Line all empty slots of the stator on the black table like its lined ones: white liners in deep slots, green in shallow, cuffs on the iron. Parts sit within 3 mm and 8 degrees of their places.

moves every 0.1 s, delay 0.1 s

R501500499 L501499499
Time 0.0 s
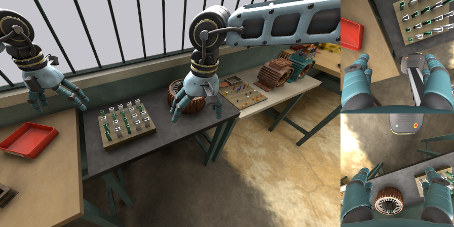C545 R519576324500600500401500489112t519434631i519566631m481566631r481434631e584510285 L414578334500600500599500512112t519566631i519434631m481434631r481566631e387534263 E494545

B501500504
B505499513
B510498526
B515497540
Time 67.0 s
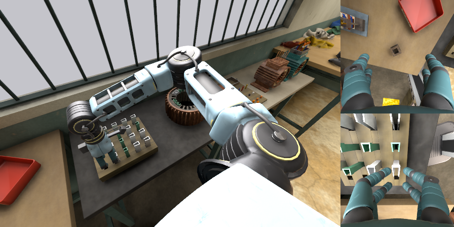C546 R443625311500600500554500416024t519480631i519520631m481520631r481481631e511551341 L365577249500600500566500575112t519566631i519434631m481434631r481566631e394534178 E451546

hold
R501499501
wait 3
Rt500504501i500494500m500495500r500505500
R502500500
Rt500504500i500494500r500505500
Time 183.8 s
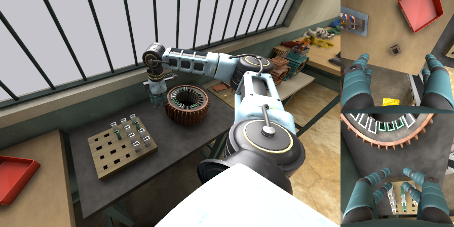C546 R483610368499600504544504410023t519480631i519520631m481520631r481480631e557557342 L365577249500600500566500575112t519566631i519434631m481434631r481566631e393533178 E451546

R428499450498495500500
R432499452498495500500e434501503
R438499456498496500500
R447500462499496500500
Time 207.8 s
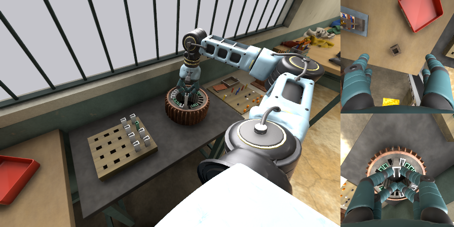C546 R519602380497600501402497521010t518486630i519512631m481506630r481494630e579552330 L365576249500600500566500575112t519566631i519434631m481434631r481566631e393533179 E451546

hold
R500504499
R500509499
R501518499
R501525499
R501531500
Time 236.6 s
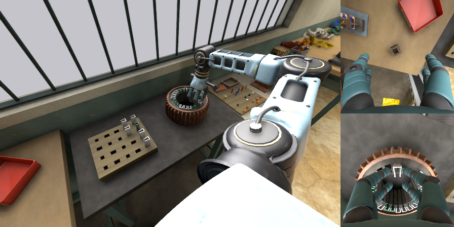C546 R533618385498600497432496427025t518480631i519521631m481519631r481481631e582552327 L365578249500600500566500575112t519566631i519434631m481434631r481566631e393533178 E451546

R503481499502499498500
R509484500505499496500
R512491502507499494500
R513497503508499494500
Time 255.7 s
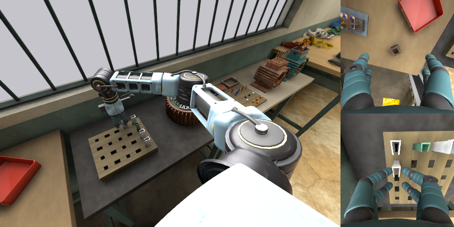C546 R443626355500600500554500416017t518484631i519517631m481517631r481483631e518570341 L365578249500600500566500575112t519566631i519434631m481434631r481566631e394533178 E451546

Rt500505500i500495500m500494500r500504500
Rt500500499i500501500r500504500
Ri500501499m500495500r500504500
Ri500500499m500495500r500504500
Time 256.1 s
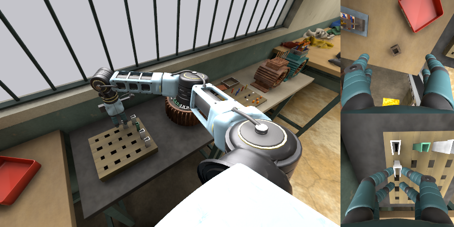C546 R443626355500600500554500416013t518487632i519515632m481511631r481487631e518570341 L365578249500600500566500575112t519566631i519434631m481434631r481566631e394533178 E451546

Rm500495500r500504500
Rt500499500m500495500r500504500
Rr500504500
Rm500499499
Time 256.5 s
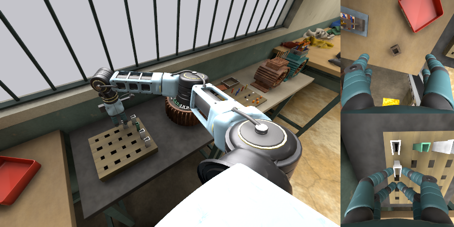C546 R443626355500600500554500416014t518485631i519516631m481506631r481491631e518570341 L365578249500600500566500575112t519566631i519434631m481434631r481566631e394533178 E451546

Rt500504499i500494498m500494497r500505497
Rt500507498i500488496m500488494r500511495
Rt500500501i500501500m500499499r500502499
Rt500502499i500496499m500494497r500506498
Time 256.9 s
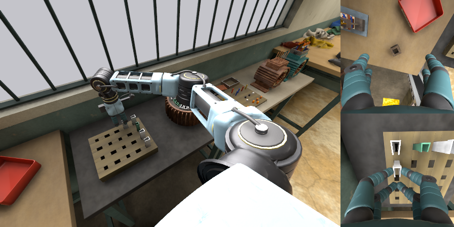C546 R443626355500600500554500416011t518486630i519514630m481505631r481493631e518570341 L365578249500600500566500575112t519566631i519434631m481434631r481566631e394533178 E451546

Rt500506497i500491496m500489494r500511495
Rt500509496i500486494m500485492r500515493
R501494499i500487495
R501484499
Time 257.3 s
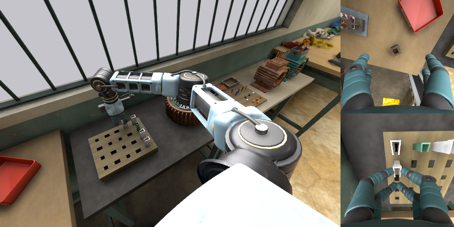C546 R443626355500600500554500416010t518487630i519514630m481505631r481494631e518570341 L365578249500600500566500575112t519566631i519434631m481434631r481566631e394533178 E451546

R501468499
R501450499
R502438500500501500500
R503434501500502500500
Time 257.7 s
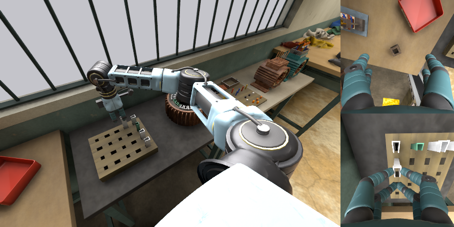C546 R443617355500600500554500416010t518487630i519513630m481505631r481494631e518566342 L366578249500600500566500575112t519566631i519434631m481434631r481566631e394533178 E451546

R509445503500505500500
R518463506500508500500
R531480512499511500500
R544491517499514500500
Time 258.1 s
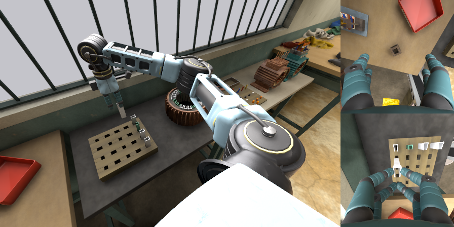C546 R445598356500600501549501413010t518487630i519513630m481505631r481494631e519559343 L366578249500600500566500575112t519566631i519434631m481434631r481566631e394533178 E451546

R558497522499515499500
R569499526499516499500
R577500529499516499500
R581500530499517499500
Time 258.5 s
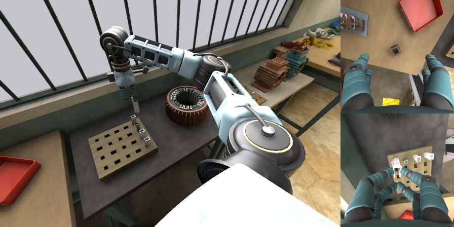C546 R462596362500600500534500406010t518487630i519513630m481505631r481494631e534559345 L365578249500600500566500575112t519566631i519434631m481434631r481566631e394533178 E451546

R582500530499517499500
R583500530499516499500
R583500530500516499500
R583500531500516499500
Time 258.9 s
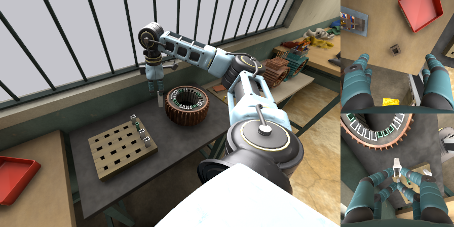C546 R488596373500600499516499401010t518487630i519513630m481505631r481494631e556558342 L365578249500600500566500575112t519566631i519434631m481434631r481566631e393533178 E451546

R581499530500516499500
R579499529499516499500
R572499526499516500500
R562500522500515500500
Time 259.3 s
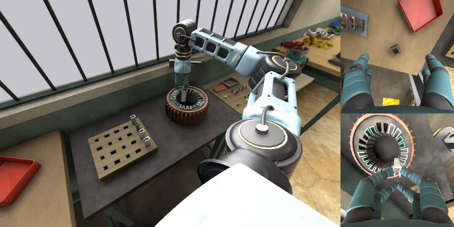C546 R515596383499600498497498400010t518487630i519513630m481505631r481494631e572554335 L365578249500600500566500575112t519566631i519434631m481434631r481566631e393534178 E451546

R549501518500512499500
R535505513500509499500
R523507508
R512508503
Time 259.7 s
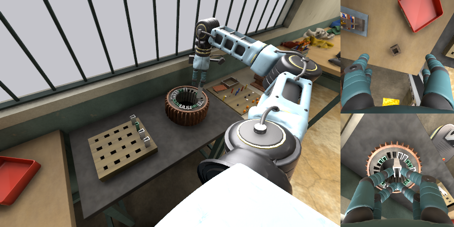C546 R533597390499600497482497402010t518487630i519513630m481505631r481494631e578552330 L365578249500600500566500575112t519566631i519434631m481434631r481566631e393533178 E451546

R505506500
hold
hold
R500500499500501500500
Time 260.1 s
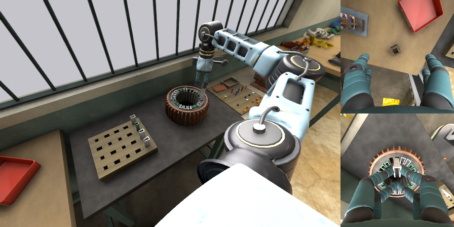C546 R536599392499600497480497402010t518487630i519513630m481505631r481494631e579552329 L365578249500600500566500575112t519566631i519434631m481434631r481566631e393533178 E451546

hold
hold
R500502498
R501505498
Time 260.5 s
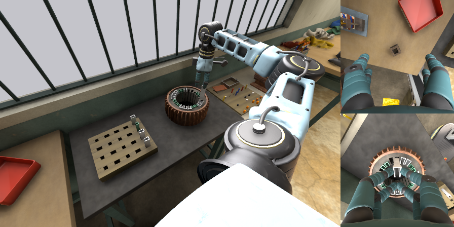C546 R536600392499600497479497402010t518487630i519513630m481505631r481494631e579552329 L365578249500600500566500575112t519566631i519434631m481434631r481566631e393533178 E451546

R501506498
R501506498
R500505498
R500505498
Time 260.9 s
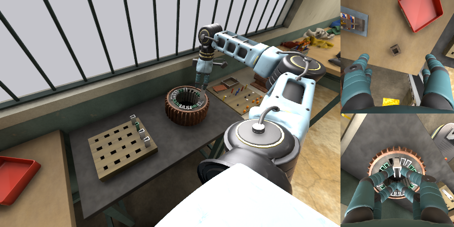C546 R537602391499600497479497402010t518487630i519513630m481505631r481494631e579552329 L365578249500600500566500575112t519566631i519434631m481434631r481566631e393533178 E451546

R500505499
R500505499
R500504499
hold
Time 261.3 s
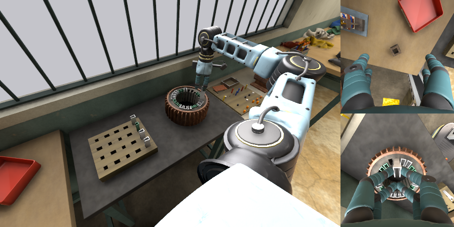C546 R537603391499600497479497402010t518487630i519513630m481505631r481494631e580552329 L365578249500600500566500575112t519566631i519434631m481434631r481566631e393534178 E451546

hold
hold
R500504499
R501509499
R501517499
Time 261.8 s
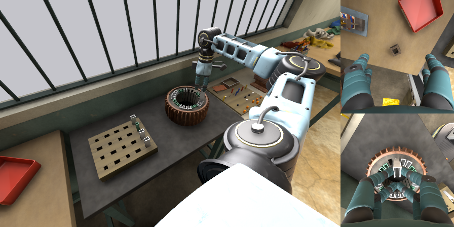C546 R536604391499600497479497402010t518487630i519513630m481505631r481494631e579552329 L365578249500600500566500575112t519566631i519434631m481434631r481566631e393534178 E451546

R501525499
R500530500
R500530499t500505499m500485493
R500525499
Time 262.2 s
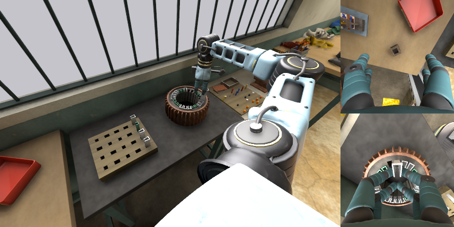C546 R536611391500600497479497402005t518489629i519511629m481505631r481494631e579552329 L365578249500600500566500575112t519566631i519434631m481434631r481566631e393534178 E451546

R501518499
R501511499
hold
hold
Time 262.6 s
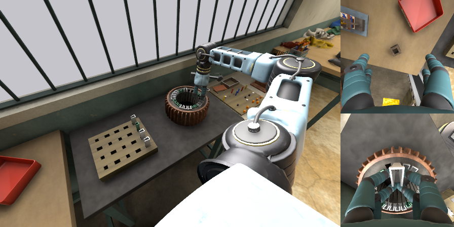C546 R536617392499600497479497402006t518489630i519511629m481505631r481494631e579553330 L365578249500600500566500575112t519566631i519434631m481434631r481566631e393534178 E451546

hold
hold
R501500500500501499500
R500500500500501497500
R498500501499500494500
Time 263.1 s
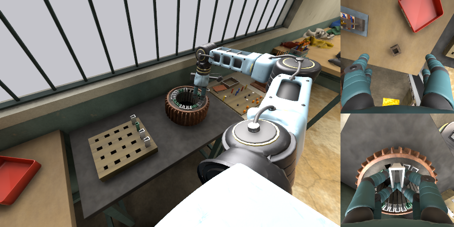C546 R536618391500600497479497402006t518489630i519511629m481505631r481494631e579553330 L365578249500600500566500575112t519566631i519434631m481434631r481566631e393534178 E451546

R497501501499500492500
R496502501499500490500
R496502500499500489500t500507497m500485492r500515493
R496502500499500490500
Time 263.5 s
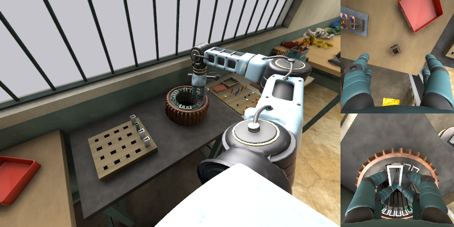C546 R535618392510599496478498402006t518489630i519511629m481505631r481494631e576555332 L365578249500600500566500575112t519566631i519434631m481434631r481566631e393533178 E451546

R496501500499500492500
R498500500500500495500
R499500500500500497500
hold
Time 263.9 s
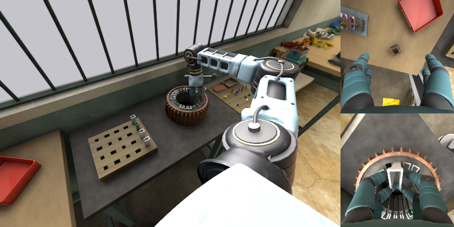C546 R535619392518598495478499402006t518489630i519511629m481505631r481494631e572557335 L365578249500600500566500575112t519566631i519434631m481434631r481566631e393533178 E451546

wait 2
Rt500503499i500495499m500492497r500508497
R500499499t500499500i500499500m500499500r500499500
Rt500498500i500502500m500502500r500498500
Rt500496500i500504500m500504500r500496500
Rt500489500i500511500m500516499r500486499
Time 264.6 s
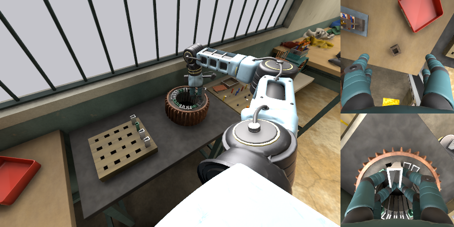C546 R535619392519598495478499402010t518487630i519513630m481506631r481491631e572557335 L365578249500600500566500575112t519566631i519434631m481434631r481566631e393533178 E451546

Rt500491501i500512501m500515500r500487500
Rt500495501i500506501m500512500
Rr500495500
R501497499500500501500
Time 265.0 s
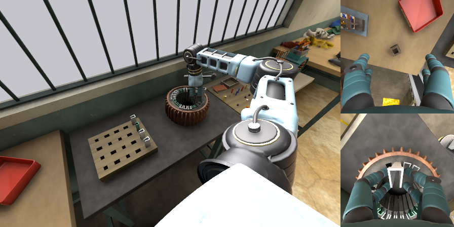C546 R535619392519598495478499402028t518478631i519523631m481521631r481479631e572557335 L365578249500600500566500575112t519566631i519434631m481434631r481566631e393533178 E451546

R501493499501500502500
R502487499502500505500t500499500
R504479498502499508500
R505474498503499510500
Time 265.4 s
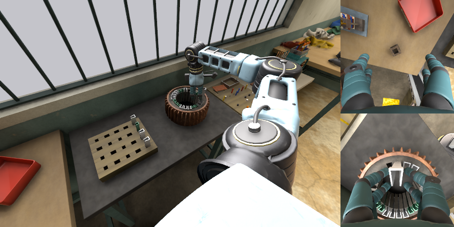C546 R535616392516599496478499402028t518478631i519522631m481522631r481478631e573556334 L365578249500600500566500575112t519566631i519434631m481434631r481566631e393533178 E451546

R506471498503499511500i500501500
R505473498503500510500
R504478498502500509500
R502485498501500506500
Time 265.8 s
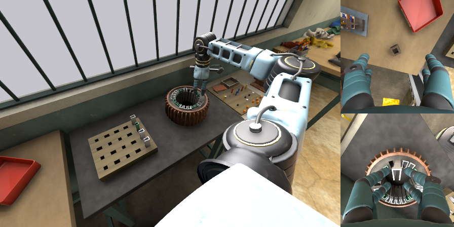C546 R536608392504600499479500402029t518477631i519523631m481522631r481478631e578553330 L365578249500600500566500575112t519566631i519434631m481434631r481566631e393533178 E451546

hold
hold
hold
R501499499
hold
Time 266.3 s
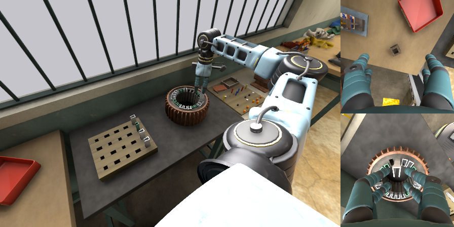C546 R536605392500600500479500402029t518477631i519523631m481522631r481478631e580551329 L365578249500600500566500575112t519566631i519434631m481434631r481566631e393533178 E451546

Rt500505500i500495500m500494500r500505500
R501498499
R501498500t500505500i500495500m500494500r500505500
R501498500t500505500i500495500m500494500r500505500
Rt500505500i500495500m500494500r500505500
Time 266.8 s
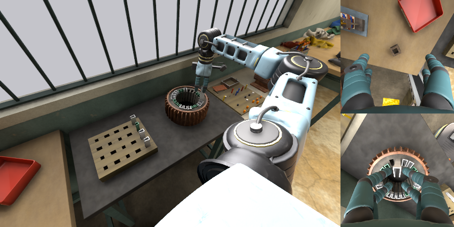C546 R537605392500600500479500402019t518482631i519518631m481517631r481482631e580551329 L365578249500600500566500575112t519566631i519434631m481434631r481566631e393533178 E451546

R500499498t500505500i500495500m500494500r500505500
R500499497t500505500i500495500m500494500r500505500
R500500496t500500499i500501500m500494500r500505500
Rt500499500m500494500r500505500
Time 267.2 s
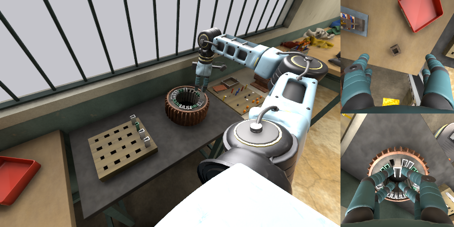C546 R537605392500600500479500402012t518487632i519515632m481510631r481488631e580551329 L365578249500600500566500575112t519566631i519434631m481434631r481566631e393533178 E451546

R500502497i500500499r500505500
R500503498r500505500
R500503498t500503499i500495499m500496498r500503499
R500503499t500507497i500490497m500491495r500508496
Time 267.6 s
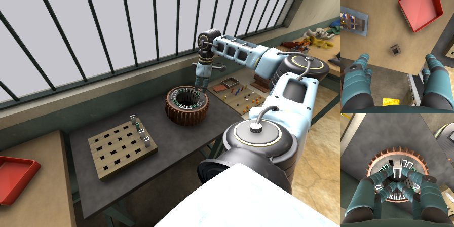C546 R537605391500600500479500402014t518485632i519516631m481506632r481492632e580551328 L365578249500600500566500575112t519566631i519434631m481434631r481566631e393533178 E451546

Rt500510496i500485494m500485492r500513493
R500501499t500510496m500485492r500513493
Ri500486494r500513493
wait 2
Rt500505499i500493498m500493497r500507497
R500499499t500500501i500501500m500501500r500500501
R500495499t500498500i500502500m500502500r500498500
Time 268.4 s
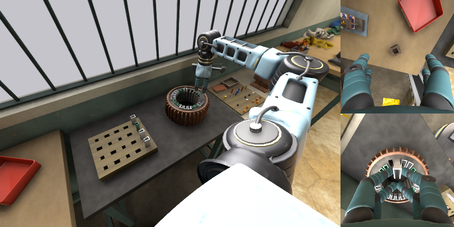C546 R537606391500600500479500402011t518487631i519514631m481505631r481493631e580551329 L365578249500600500566500575112t519566631i519434631m481434631r481566631e393534178 E451546

R500490499t500496500i500504500m500504500r500496500
R500485499t500493500i500507500m500512500r500489500
R500484499t500494500i500507500m500512500r500490500
R500488498t500498500i500502500m500510500r500492500
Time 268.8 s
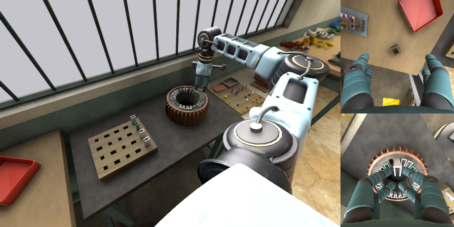C546 R536603391500600500479500402022t518481631i519519631m481512631r481486631e580551328 L365578249500600500566500575112t519566631i519434631m481434631r481566631e393533178 E451546

Ri500499500
hold
R501499499
hold
hold
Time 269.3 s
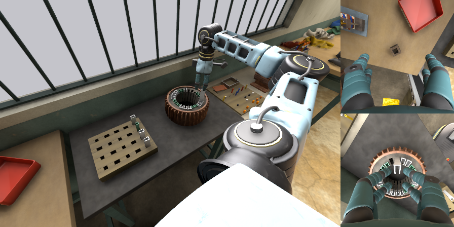C546 R536601391500600500479500402023t518481631i519520631m481519631r481481631e580551328 L365578249500600500566500575112t519566631i519434631m481434631r481566631e393533178 E451546

R500499499t500505500i500495500m500495500r500505500
R500498499
Rt500505500m500495500r500505500
Rt500505500i500495500m500495500r500505500
Rt500505500i500495500m500495500r500505500
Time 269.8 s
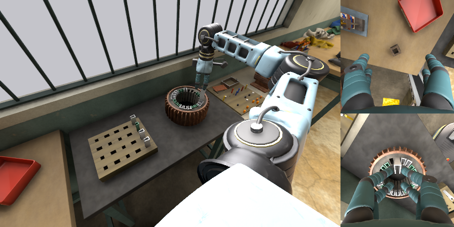C546 R537601391500600500479500402014t518485631i519516631m481515631r481485631e580551328 L365578249500600500566500575112t519566631i519434631m481434631r481566631e393533178 E451546

Rt500505500m500495500r500505500
Rt500505500i500495500m500495500r500505500
Rt500505500i500495500m500495500r500505500
Rt500505500i500495500m500495500r500505500
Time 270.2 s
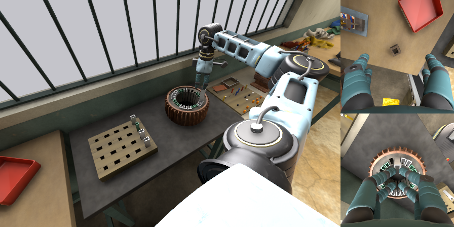C546 R536601391500600500479500402003t518491631i519511631m481510631r481490631e580551328 L365578249500600500566500575112t519566631i519434631m481434631r481566631e393533178 E451546

Rt500503500i500495500m500496500r500504500
Rt500503498i500496498m500495498r500505498
Rt500505498i500494497m500493497r500507497
R500500498i500494497
Ri500494498
R500501498
R501502499
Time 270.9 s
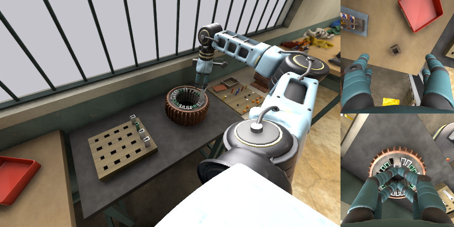C546 R536601391500600500479500402000t518495631i519508631m481506631r481494631e580551328 L365578249500600500566500575112t519566631i519434631m481434631r481566631e393533178 E451546

R501504499t500503498m500494497r500506497
R501505499i500495497m500495497
R500505499r500505497
R500505499t500505498i500493497m500492497r500508497
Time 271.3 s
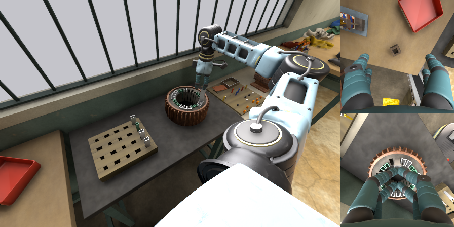C546 R537602391500600500479500402000t518495631i519507631m481506631r481494631e580551328 L365578249500600500566500575112t519566631i519434631m481434631r481566631e393533178 E451546

R500506499t500508496i500487494m500487494r500513494
Rt500510495i500484493m500484492r500516492
hold
Rt500510496
